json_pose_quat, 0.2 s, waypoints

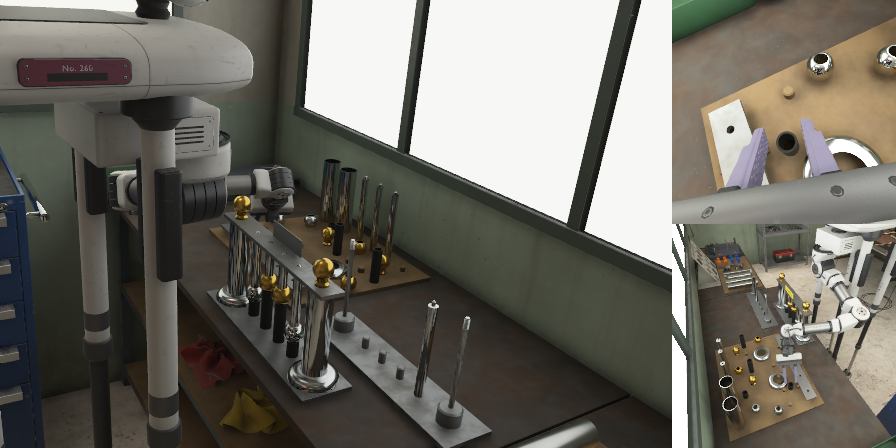R 675 417 897, 26 66 -70, 93 -36 0, 36. Base. Camera -276 -1025 1563, 60 71 -36, 78 -61 9
{"arm": {"position": [0.675, 0.417, 0.897], "rotation": [0.217, -0.760, -0.524, -0.318], "gripper": 0.036}, "base": [0.000, 0.000, 0.000]}

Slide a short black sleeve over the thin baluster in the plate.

{"arm": {"position": [0.675, 0.417, 0.872], "rotation": [0.216, -0.761, -0.523, -0.318]}}
